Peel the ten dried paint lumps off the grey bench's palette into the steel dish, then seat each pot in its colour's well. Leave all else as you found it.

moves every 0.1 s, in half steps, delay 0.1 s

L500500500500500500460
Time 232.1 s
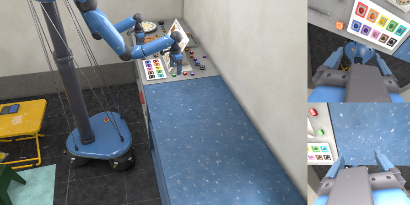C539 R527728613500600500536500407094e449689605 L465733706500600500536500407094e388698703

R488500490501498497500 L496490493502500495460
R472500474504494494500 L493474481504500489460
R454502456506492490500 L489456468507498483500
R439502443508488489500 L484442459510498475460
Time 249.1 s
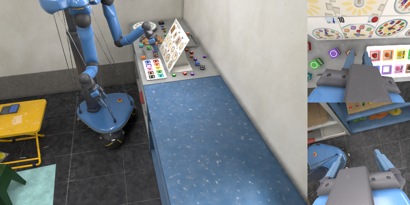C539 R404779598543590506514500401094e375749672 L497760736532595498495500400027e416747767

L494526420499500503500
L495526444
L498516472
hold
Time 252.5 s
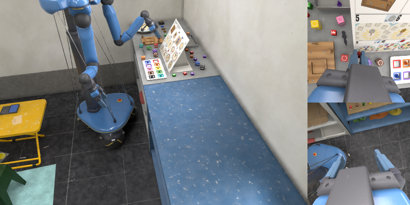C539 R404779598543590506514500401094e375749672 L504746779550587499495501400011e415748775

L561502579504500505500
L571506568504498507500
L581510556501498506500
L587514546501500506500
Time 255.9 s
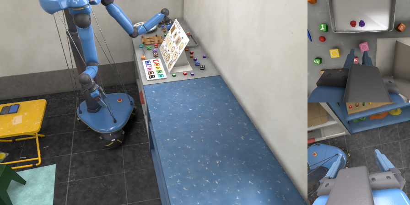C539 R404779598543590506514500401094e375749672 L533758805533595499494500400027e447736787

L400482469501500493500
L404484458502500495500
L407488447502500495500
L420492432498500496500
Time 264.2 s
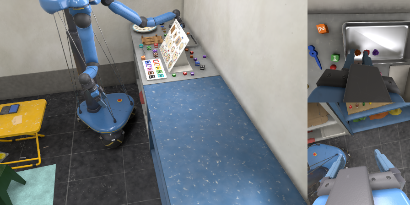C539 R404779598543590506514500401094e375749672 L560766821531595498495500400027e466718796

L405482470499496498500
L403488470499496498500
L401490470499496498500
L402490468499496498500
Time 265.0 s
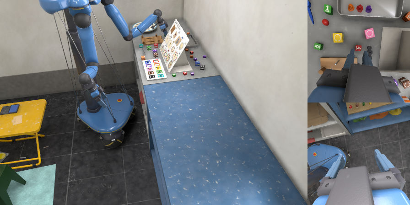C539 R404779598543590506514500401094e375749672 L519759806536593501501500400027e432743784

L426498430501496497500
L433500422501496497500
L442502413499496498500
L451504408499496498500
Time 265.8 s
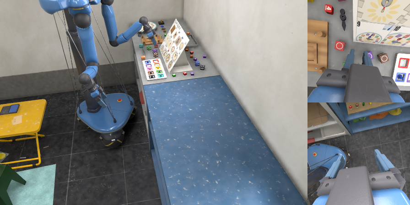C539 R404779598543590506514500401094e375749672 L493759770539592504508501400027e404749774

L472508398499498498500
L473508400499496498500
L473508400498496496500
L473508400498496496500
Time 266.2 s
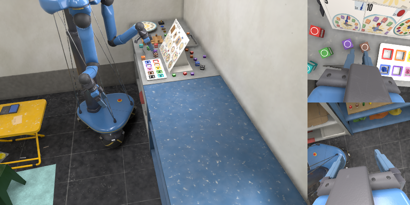C539 R404779598543590506514500401094e375749672 L487761748541591506511501401027e401749774

L471508400499496498500
L472508402499496498500
L479512421
L486516444
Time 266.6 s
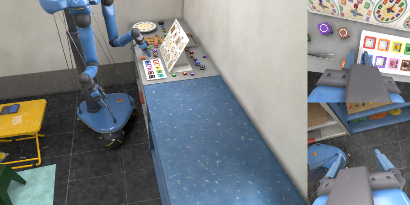C539 R404779598543590506514500401094e375749672 L481763726543590507515501401027e405748770

L493512472498498501500
L498504492
hold
L500500500
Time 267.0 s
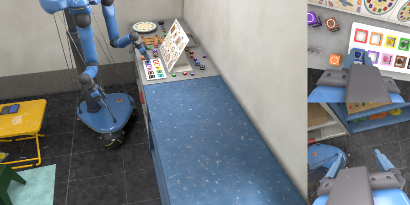C539 R404779598543590506514500401094e375749672 L479765718543590507516500401027e407748768

L500502500
L500512500
L500522500
L500522500
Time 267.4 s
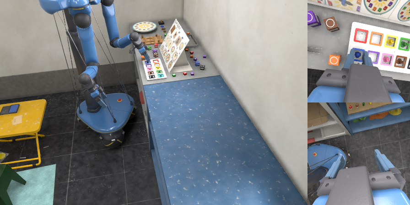C539 R404779598543590506514500401094e375749672 L479766718543590507516500401027e406748768

L500514500499502498473
L498506501
L500502500
hold
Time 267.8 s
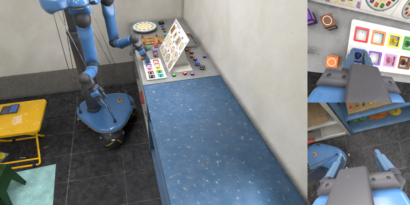C539 R404779598543590506514500401094e375749672 L479770718543590506515500401027e405748770

L500500500
hold
hold
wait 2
L501482502
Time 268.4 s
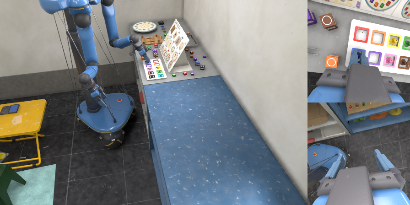C539 R404779598543590506514500401094e375749672 L479770718543590506515499401011e405748770

L502464508
L511454532
L522454563
L527466587
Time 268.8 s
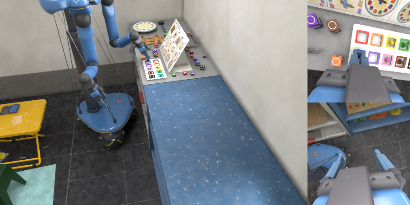C539 R404779598543590506514500401094e375749672 L480763721543590506515499401011e406748769

L529478597
L533484600502498499500
L533484600
L531484600
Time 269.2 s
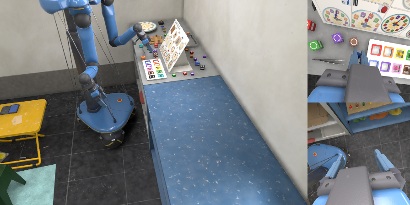C539 R404779599543590506514500401094e375749672 L486757742543590506515499401011e404749772

L534484601
L534484601
L536484601
L541486598
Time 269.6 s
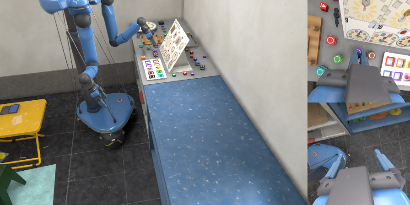C539 R404779598543590506514500401094e375749672 L493754764543590506515499401011e405749773

L548488594
L556494588
L567498583
L576500574
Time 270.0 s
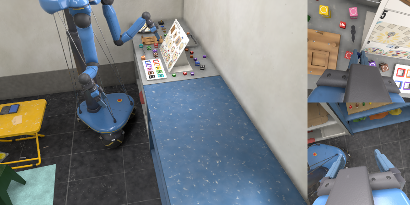C539 R404779598543590506514500401094e375749672 L504751786543590506516499401011e416748775

L584504563
L593508553
L597512544
L601516533
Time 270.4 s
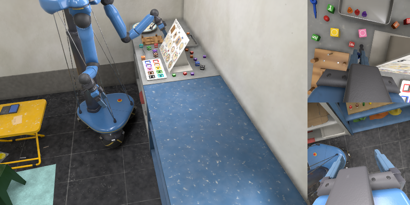C539 R404779598543590506514500401094e375749672 L522752800543590506516500401011e432743781

L603518528
L604518525
L604518525
L604516525
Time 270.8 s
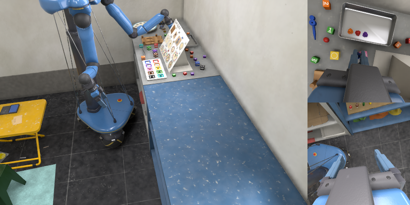C539 R404779598543590506514500401094e375749672 L544757808543590507516500401011e448735786

L603520523
L587534518
L569546513
L538546506
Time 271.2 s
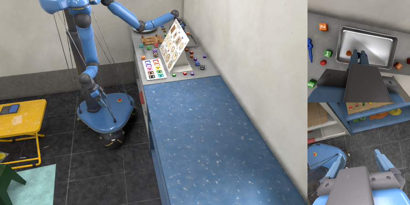C539 R404779598543590506514500401094e375749672 L565762814543590507516500401011e464722790

L513538498
L503522496
hold
hold
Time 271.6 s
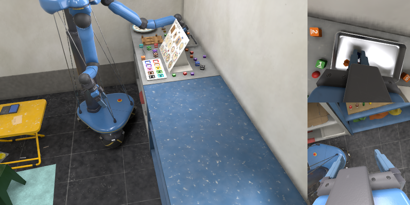C539 R404779598543590506514500401094e375749672 L570770815543590507516500401011e467718791

hold
L499500498501500502512
hold
hold
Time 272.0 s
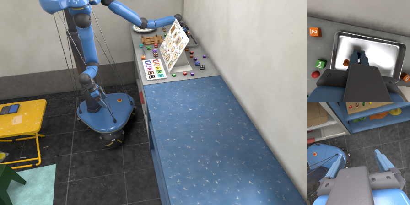C539 R404779598543590506514500401094e375749672 L570770815543590507516500401011e468718791

L500500500
L500496500
L496476500
L486458498500500500504
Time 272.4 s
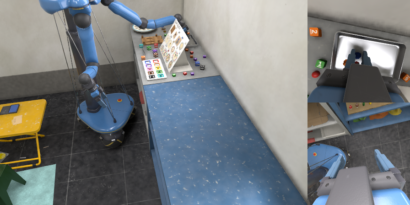C539 R404779598543590506514500401094e375749672 L570770815543590507516500401023e468718791

L454458492
L418466487499500503500
L401476484
L398480483499500503500
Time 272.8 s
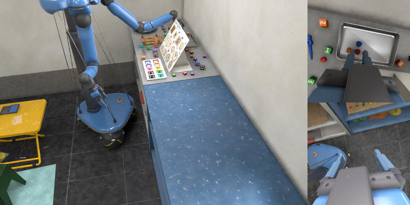C539 R404779598543590506514500401094e375749672 L557761812542590507516500401027e460726789

L396484482
L397484481500500504500
L397484481
L398484478499500503500
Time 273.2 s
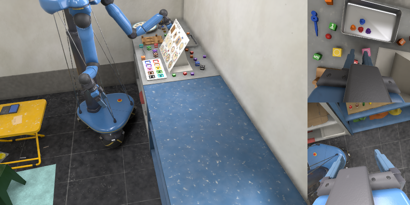C539 R404779598543590506514500401094e375749672 L535757808541591507516500401027e444737785

L401486466497500504500
L405488455498500505500
L417492440
L429496423
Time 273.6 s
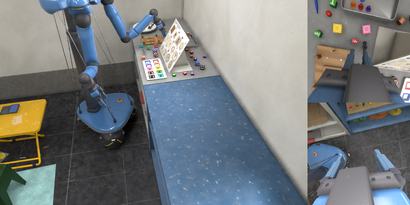C539 R404779598543590506514500401094e375749672 L513753800539592506516500401027e428744781

L445500411500502504500
L462504403
L477510398500500504500
L487512395
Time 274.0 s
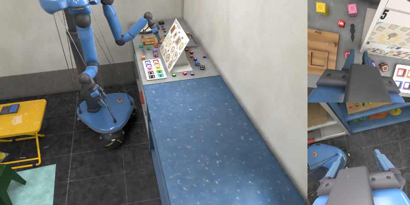C539 R404779598543590506514500401094e375749672 L502753780537593506515501401027e418747775

L493512394497500504500
L496512395
L497514394
L497512394499500503500
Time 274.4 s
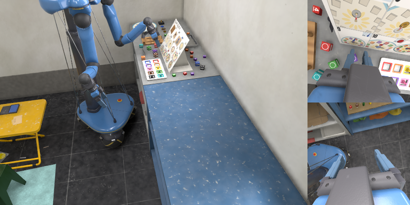C539 R404779598543590506514500401094e375749672 L501756756535593506516500401027e417747770

L497512394
L497512394497502504500
L497512394
L497512394499500503500
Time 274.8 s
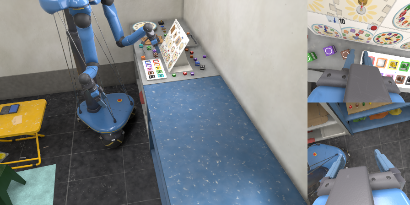C539 R404779598543590506514500401094e375749672 L500759733533594506516500401027e421746764

L497512397499500503500
L497510397
L498510396498500501500
L497512399497500504500
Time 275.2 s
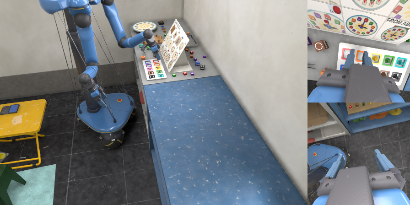C539 R404779598543590506514500401094e375749672 L500762709532595506516501401027e426743754

L496516419
L498518445
L498512474
L501502493
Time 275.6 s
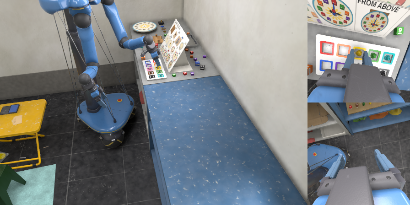C539 R404779598543590506514500401094e375749672 L499765694531595505516500401027e430739744

L500500500
hold
L500502500
L500512500
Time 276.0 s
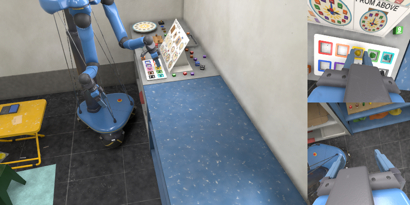C539 R404779598543590506514500401094e375749672 L499766693531595505516500401027e430739744

L501524502
L501522502
L500512500500500500473
L500506500
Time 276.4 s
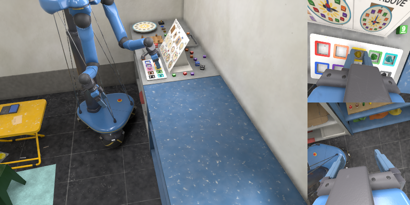C539 R404779598543590506514500401094e375749672 L500770693531595505516500401027e429739745

L500504500
hold
hold
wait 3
L498482501
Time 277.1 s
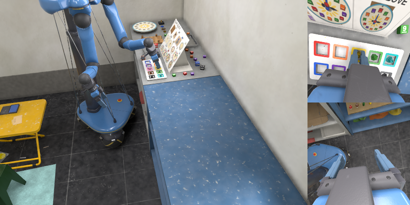C539 R404779598543590506514500401094e375749672 L500770693531595505516500401011e429739745

L499464507
L503452534499500498500
L505450564496500495500
L505460589494500492500
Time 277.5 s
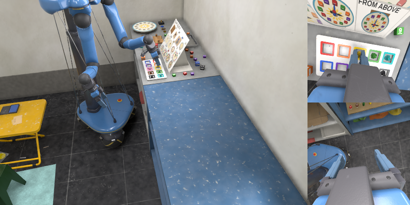C539 R404779598543590506514500401094e375749672 L500764696531595504516499401011e429740746

L506474599496500491500
L506480604497500490500
L506480604497500490500
L506480604500498491500
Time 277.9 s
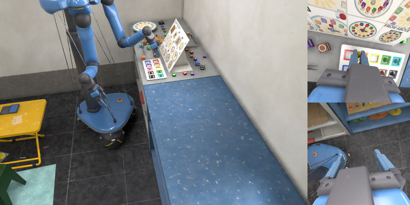C539 R404779599543590506514500401094e375749672 L501757718537593500515494401011e424744757

L507478606502498490500
L506478604502500490500
L506480604503500492500
L505480606503498492500
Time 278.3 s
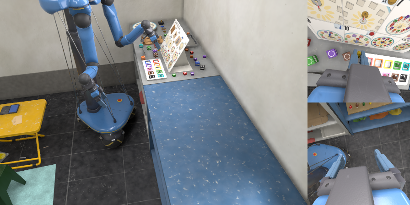C539 R404779598543590506514500401094e375749672 L502752741544590500515492401011e418747767

L505478606505498493500
L507480606506500495500
L509480605507500496500
L515484604508498498500
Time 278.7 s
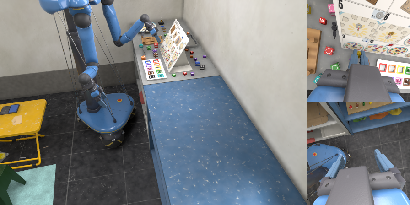C539 R404779598543590506514500401094e375749672 L503747765549587502514494401011e414748772

L526488603506498499500
L539494599505498502500
L550500594506498504500
L563508583504500505500
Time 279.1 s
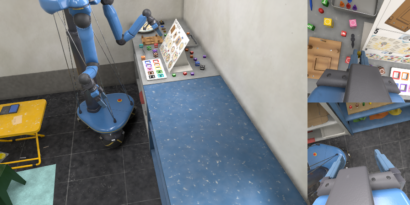C539 R404779598543590506514500401094e375749672 L509745788549587506515499401011e421747776

L574514570503500505500
L584520559502498508500
L590524547498498510500
L593528539498500510500
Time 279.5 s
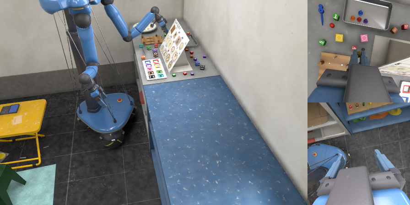C539 R404779598543590506514500401094e375749672 L524748804544589508516501401011e435742783

L594530534499500512500
L594528534497500512500
L592528533497500512500
L591528531498500510500
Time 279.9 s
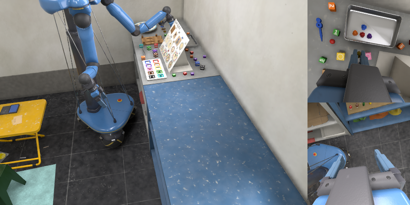C539 R404779598543590506514500401094e375749672 L545754813536593506516501401011e453731789

L590526529498500505500
L577534525499500503500
L560544518
L541546511
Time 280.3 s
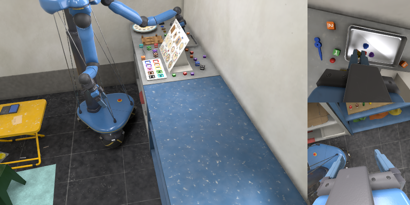C539 R404779598543590506514500401094e375749672 L563761821530595505516500401011e470714795

L521542503
L505532497
L500514496
L500504496
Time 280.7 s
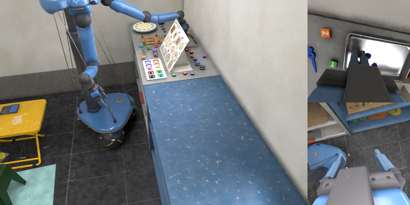C539 R404779598543590506514500401094e375749672 L569770823530595505516500401011e475706796

hold
hold
hold
L499500498500500500512
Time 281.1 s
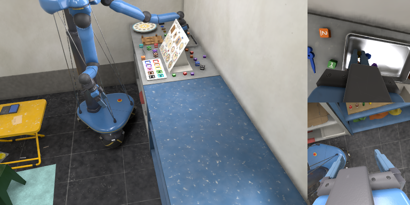C539 R404779598543590506514500401094e375749672 L569771823530595505516500401011e475706796

hold
hold
L500500500
L500496500
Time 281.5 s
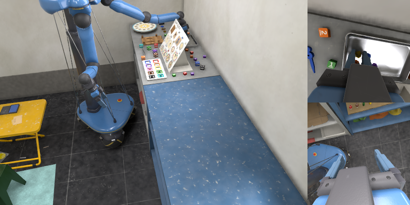C539 R404779598543590506514500401094e375749672 L569771822530595505516500401023e475707796

L497478499
L491458495500502500504
L469456486
L446468475500502500500
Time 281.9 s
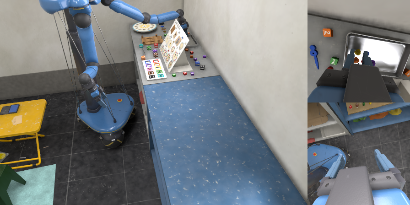C539 R404779598543590506514500401094e375749672 L567765822531595505515500401027e474709796

L431472469500502500500
L417472463501502497500
L408476458502504495500
L406476457502504490500
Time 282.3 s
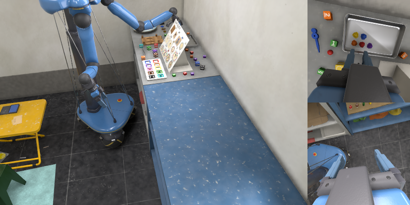C539 R404779598543590506514500401094e375749672 L551758814533594505513501401027e461725791

L406474457503504488500
L406474457501504488500
L407474456501502488500
L409476455502502490500
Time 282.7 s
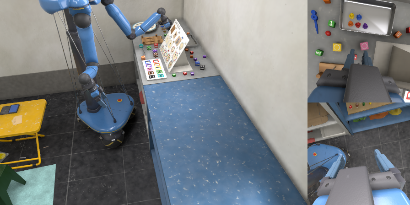C539 R404779598543590506514500401094e375749672 L530752804542591506510501401027e441739784

L409476451502504490500
L414478442500504491500
L420484432497504495500
L432490420496504497500
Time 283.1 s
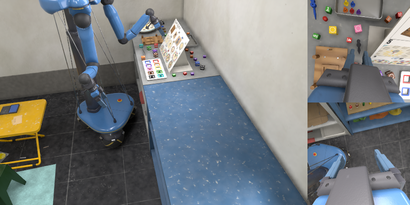C539 R404779598543590506514500401094e375749672 L510747792549587505508502400027e423746778

L445496409496504497500
L460504399496504500500
L475510394494504501500
L489514392493504504500
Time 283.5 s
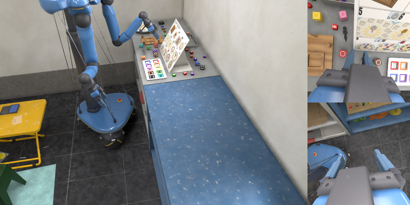C539 R404779598543590506514500401094e375749672 L499747772550587502505499400027e411748774

L497518390493504504500
L502520390494504505500
L505520391495504509500
L505520391498504510500
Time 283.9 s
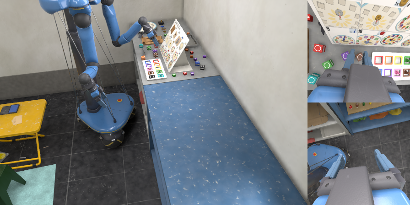C539 R404779598543590506514500401094e375749672 L499750748547588497503495400027e411748771

L505520391500506509500
L505520391500506509500
L504520394501504511500
L502520394502504513500
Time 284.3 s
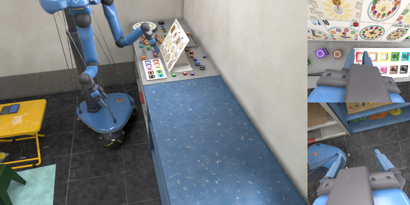C539 R404779598543590506514500401094e375749672 L500755724540592496499496400027e419746763

L504520394503504512500
L504520394504504509500
L505520395504504507500
L505518395503504505500
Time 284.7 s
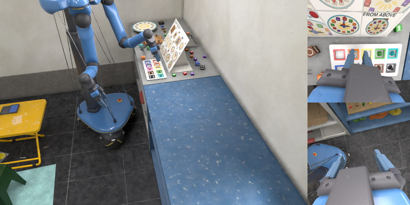C539 R404779598543590506514500401094e375749672 L501760700532595498497499400027e428741750

L505518402
L504522422500502500500
L503522447
L502512477497502499500
